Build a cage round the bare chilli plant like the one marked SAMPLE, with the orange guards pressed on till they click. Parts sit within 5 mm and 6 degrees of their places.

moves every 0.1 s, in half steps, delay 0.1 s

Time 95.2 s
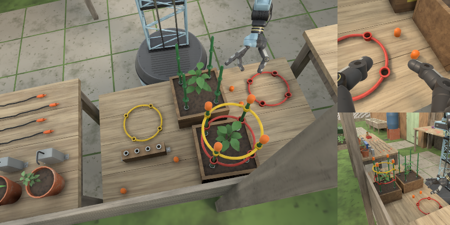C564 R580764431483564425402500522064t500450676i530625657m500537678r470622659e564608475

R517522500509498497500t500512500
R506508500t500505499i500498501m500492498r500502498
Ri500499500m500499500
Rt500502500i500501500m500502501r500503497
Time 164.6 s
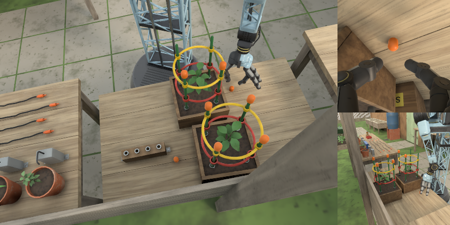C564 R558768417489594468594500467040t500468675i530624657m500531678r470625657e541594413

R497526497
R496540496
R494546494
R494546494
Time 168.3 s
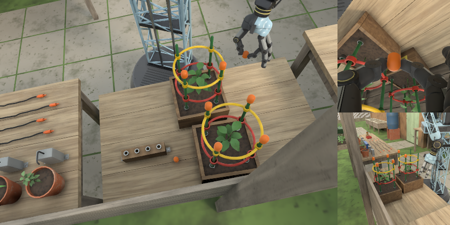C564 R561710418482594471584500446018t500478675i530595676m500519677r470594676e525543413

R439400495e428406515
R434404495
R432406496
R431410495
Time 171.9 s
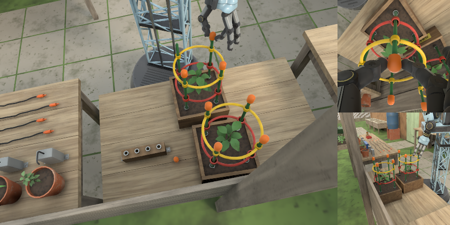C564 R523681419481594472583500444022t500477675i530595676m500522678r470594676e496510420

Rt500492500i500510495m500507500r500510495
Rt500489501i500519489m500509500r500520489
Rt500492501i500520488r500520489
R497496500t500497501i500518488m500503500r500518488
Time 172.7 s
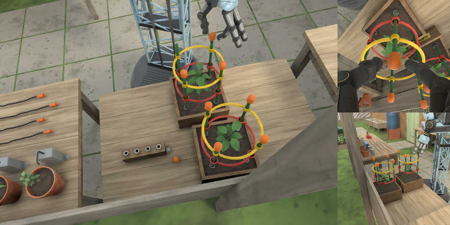C564 R523678420481594472583500444040t500468676i530621660m500531678r470623659e494507422

R483450486503506500500r500502498
R469462469504508499500i500503497r500503497e441472508
R451470447506512497500r500503497e428476501
R437470433504516496500r500505496e419476500
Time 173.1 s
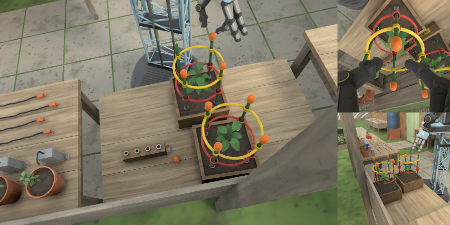C564 R520667417481594474581500441040t500468676i530621661m500531678r470621660e483498427

R429470424506520494500i500503497
R426472421506520494500
R426480416507522493500i500503497r500503497
R429490416509524492500i500503497
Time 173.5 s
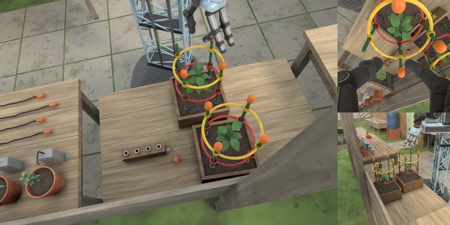C564 R507661402481596480573500431040t500468676i530619662m500531678r470623658e466493428

R430506414509524492500i500503497
R433520412507524490500i500503497r500503497e430528454
R440538413507526487500i500504496e431542438
R446552416507528487500e436552431
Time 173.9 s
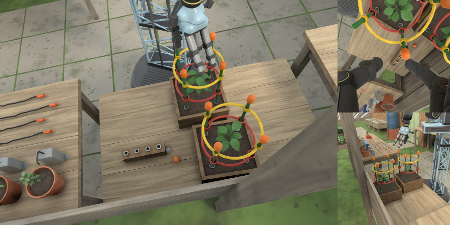C564 R493662384485598489560501420040t500468676i530616664m500531678r470622659e451496421

R456566423507526487500i500506495
R465578427506526486500
R472584435504524484500
R474588439504524484500i500505496
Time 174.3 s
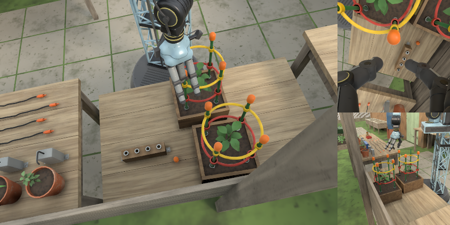C564 R483675367493600498543501410040t500468676i530617663m500531678r470622659e438509406

R477592442504524484500i500505496
R481594443503524483500i500505496
R484594443502524484500i500504496e448594444
R484594443500522483500
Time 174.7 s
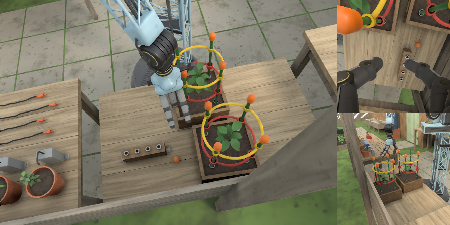C564 R479694355504600502527501404040t500468676i530622660m500531678r470622659e428527392

R486596446500522483500
R486598449499524484500
R491598450499524484500
R494598450499524484500
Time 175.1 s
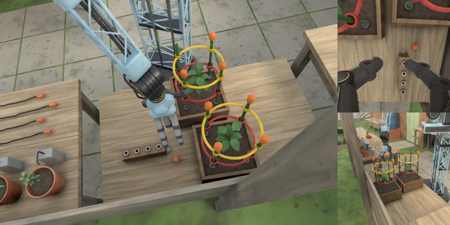C564 R476714343515599503511501401040t500468676i530624657m500531678r470622659e418548382

R492600452499522484500
R495600452497522483500e455618483
R496600453496524484500e456616490
R496600453496524484500
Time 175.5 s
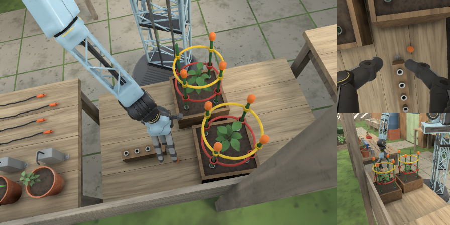C564 R474734332527596500494501400040t500468676i530624657m500531678r470622659e408572377

R499600453495524483500
R499600456493524484500
R499590459493522487500
R500576466494518489500
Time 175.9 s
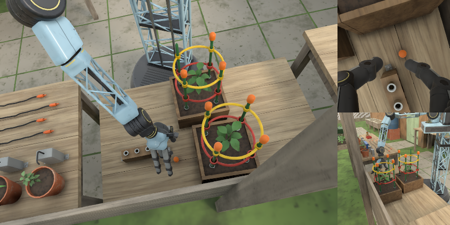C564 R473755322536593493477501403040t500468676i530624657m500531678r470622659e400598377

R500554475494512491500
R500534483494508494500
R503514492
R504506499499502499500
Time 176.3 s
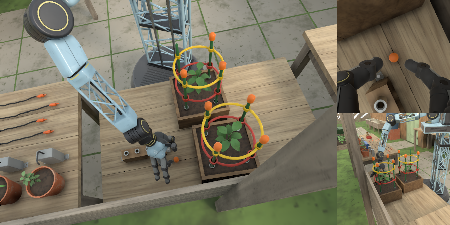C564 R472767316541590486468500405040t500468676i530625657m500531678r470622659e397614379

hold
hold
R503512500
R504528499
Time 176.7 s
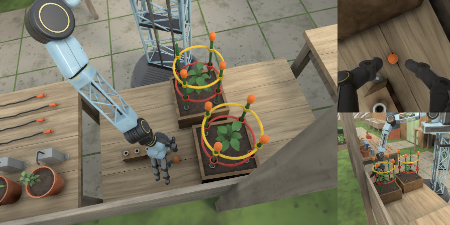C564 R473768316542590486467500405040t500468676i530625657m500531678r470622659e397615379

R507540499
R507544499
R507544499
R506544500t500502500m500499500r500502498
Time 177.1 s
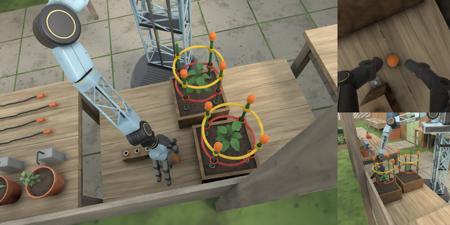C564 R474775316542590486468500405040t500468676i530625657m500531678r470622659e399622380

R503536500t500505500m500495500
R503524500
R500512500499502501500t500505500m500495500r500503497
R500504500t500505500m500495500
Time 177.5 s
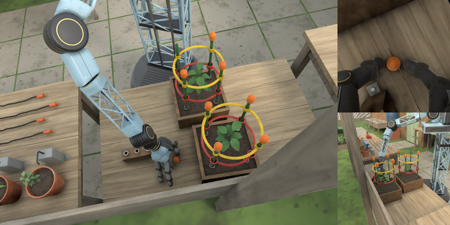C564 R475783315542590486467500405033t500471676i530625657m500528678r470621660e401630381

Rt500505500m500496500
Rt500505500m500495500
Rt500505500m500495500
Rt500505498i500499501m500492497
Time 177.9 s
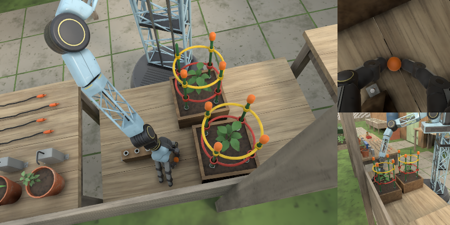C564 R475784315541590485467500406024t500476676i530625657m500523678r470621661e402630381

Rt500516493i500495505m500474489r500501499
Rt500527487i500493506m500459478r500497503
Rt500523490i500493506m500465482r500493505
Rt500516493i500492506m500473487r500491507
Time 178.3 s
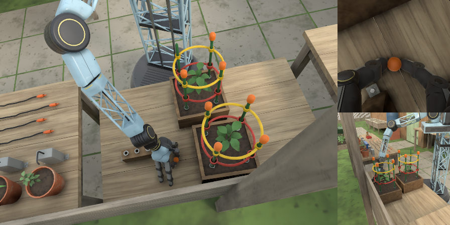C564 R475784315541590485467500406019t500479675i530621661m500521677r470619662e402630381

Rt500511496i500492506m500480492r500492506
Ri500492506r500492505
R500496500i500492505r500496502
R500482500t500514495i500492505m500477491r500498501e492488500
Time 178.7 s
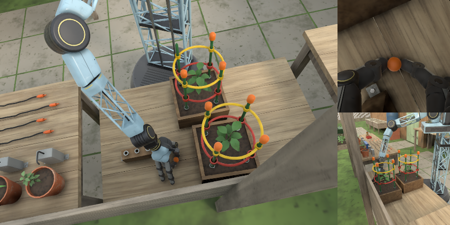C564 R475784315541590485467499406020t500478675i530611668m500521677r470609670e402630381

R500466500t500517493m500473488r500495503
R499446504500498500500i500494503r500494504
R501432513501496499500i500496502r500495503
R500420525501492499500t500518492i500496502m500471486
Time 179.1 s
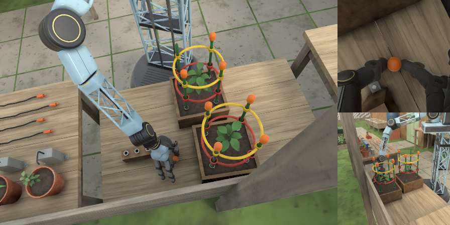C564 R475777316541590485467499406019t500478675i530603673m500521677r470604673e400624380

R498416544501486501500t500520492i500496502m500469485
R498412555501482501500t500523490m500464482
R501408558501482499500t500525488m500460478
R498408561501482499500t500528486i500498501m500457475r500499500
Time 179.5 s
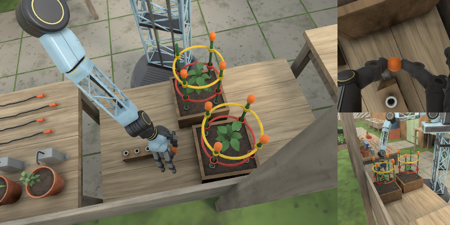C564 R475760324542590488475499403019t500479675i530598675m500521677r470601674e397604378

R498408561501480499500e462418521
R501408561503480500500r500499500e464420524
R501408561503480500500t500527487r500497501e463424528
R501406561501482499500e467426529
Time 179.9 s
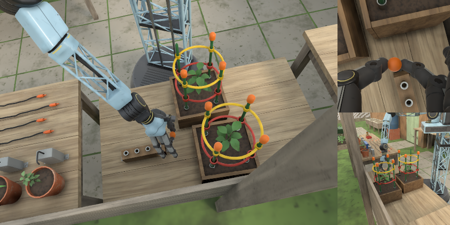C564 R474741336543590494488499401018t500479674i530596676m500521677r470600674e391585382

R499408562501480499500r500496501
R501408561503480500500
R501408561504480499500
R501408561503482497500
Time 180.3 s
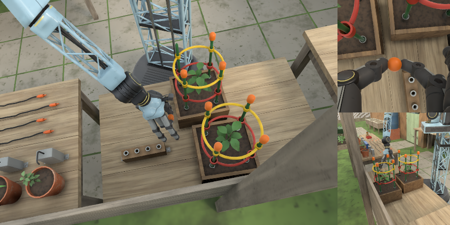C564 R474722349543590499501499400018t500479674i530596676m500521677r470595676e386568388

R499408559501482499500
R501408561501480499500e468438548
R504408561501480499500e464444552
R502408562503480500500e465446553
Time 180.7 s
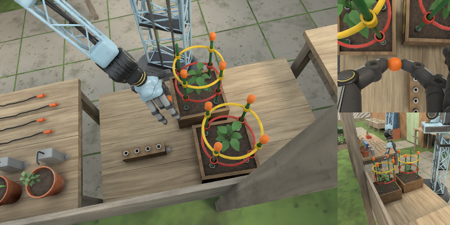C564 R474703362543590505514499401018t500479674i530596676m500521677r470595676e380552397

R502408562503480500500
R508412565501478499500
R508414568501478499500
R509416569501478499500
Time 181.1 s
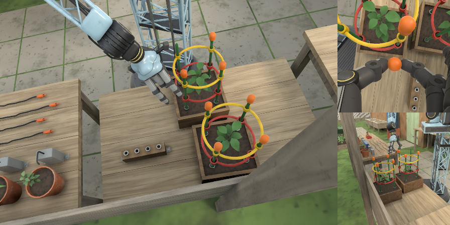C564 R475684376541590511528499404018t500479674i530596676m500521677r470595676e375539408

R512420572503476497500
R519432577504474499500e483472539
R523446578503472500500e491480525
R530474580501470499500
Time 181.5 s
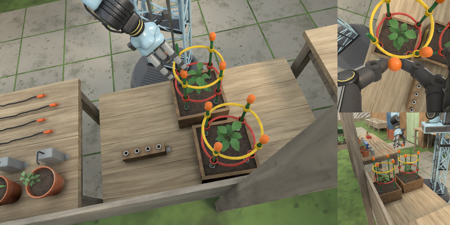C564 R477668391539590518543499410018t500479674i530596676m500521677r470595676e373529418

R534500578501468499500
R532522564501472499500
R525532546501480499500
R515534527503488500500
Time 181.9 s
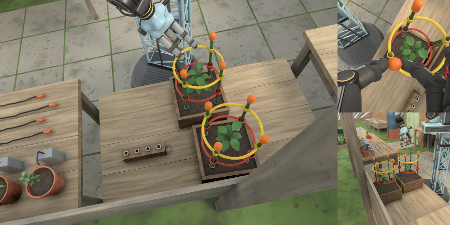C564 R483667407534590526561499421018t500479674i530596676m500521677r470595676e377527416

R506530511
R501518501
hold
hold
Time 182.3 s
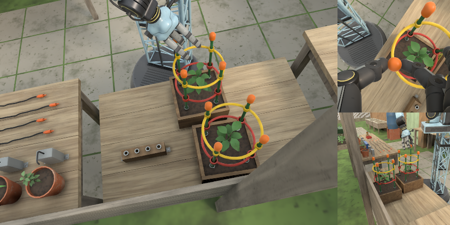C564 R485673411533590529565500424018t500479674i530596676m500521677r470595676e381531410

hold
R497508500
R496516501
R497520503
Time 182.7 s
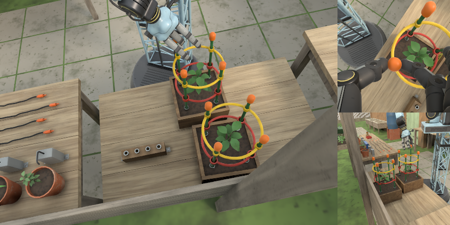C564 R485674411533590529565500424018t500479674i530596676m500521677r470595676e381531410

R500520500e500514489
R501520499
R500520500
R499520501
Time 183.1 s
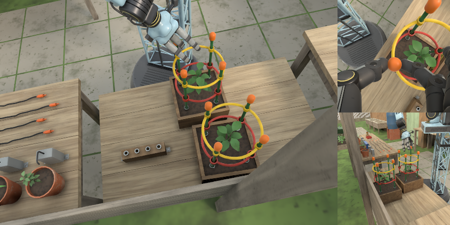C564 R484678411533590529565500424018t500479674i530596676m500521677r470595676e381534407

R500520500m500456474r500500501
R500520500
R500516500
R500514500
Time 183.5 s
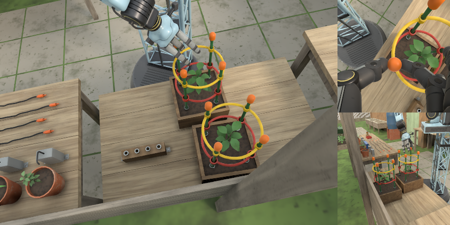C564 R484682411533590529565500424018t500479674i530596676m500520677r470595676e383536405

R500514500m500457477
hold
R500512500500500500500
hold
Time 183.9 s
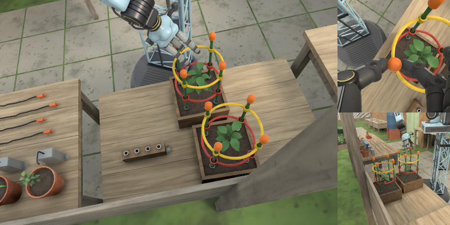C564 R484682411533590528565500424018t500479674i530596676m500520676r470595677e383536405

Rt500521491m500466484
R501506501t500507497m500488496
R501500501t500499500m500499500
Rm500499500
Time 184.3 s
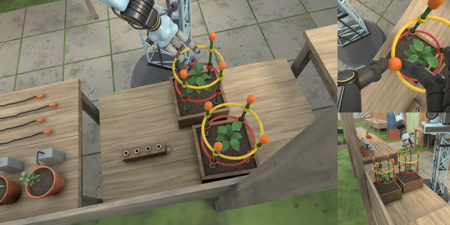C564 R484682411534590528565499424020t500479674i530596676m500522677r470595677e382536405

Rm500499500
Rt500499500m500500499
R500500500t500498500m500502500
Rt500492500i500509495m500506500r500510495
Rt500490501i500516490m500508501r500517491
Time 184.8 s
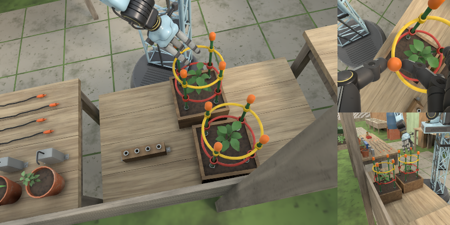C564 R484682411533590528565500424024t500476674i530596676m500524677r470595677e383536405

Rt500493501i500516490m500506501r500517490
Ri500516489r500514491
R500498500i500512491r500510492
R499486499i500510492r500510492
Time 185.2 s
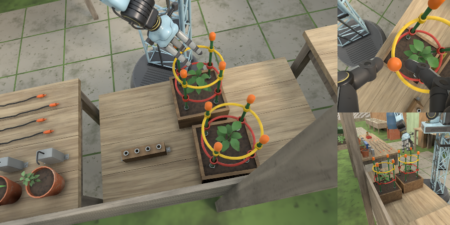C564 R484682411533590528565500424039t500468675i530614665m500530678r470613666e383536405

R497472497r500508493
R496456499
R494446497t500497500i500502499m500502500e474476536
R494438497t500493500m500506500r500504497e471476542
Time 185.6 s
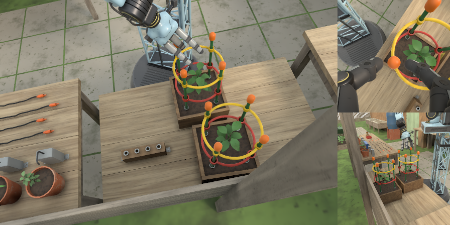C564 R484676410533590528565500424039t500468675i530623658m500531678r470622659e381533409

R496436499t500490500m500509500e475474544
R499438499m500508500r500502498e480474542
R501442499e481478538
R501454499
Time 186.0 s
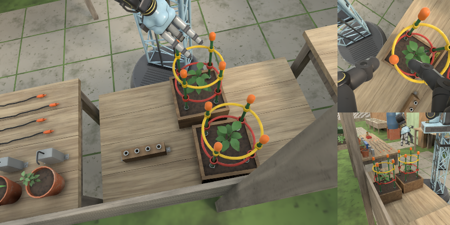C564 R483663410533590528565500424056t500460675i530625657m500539678r470625657e376526418

R499470499
R499486499t500499501
R500496500
hold
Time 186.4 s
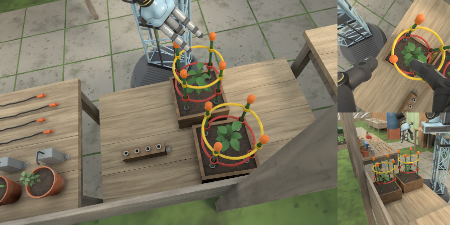C564 R483656410533590528565500424060t500458675i530625657m500540678r470624657e374523423

hold
hold
hold
hold
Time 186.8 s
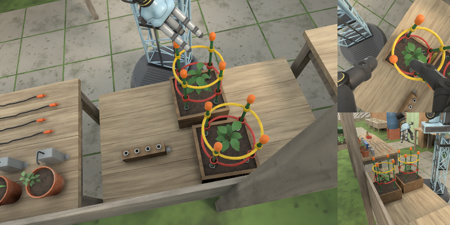C564 R483656410533590529565500424060t500457676i530625657m500540678r470624657e374524422

hold
hold
hold
hold
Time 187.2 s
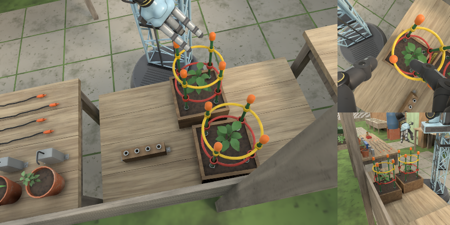C564 R483656410533590529565500424060t500457676i530625657m500540678r470624657e374524422

done
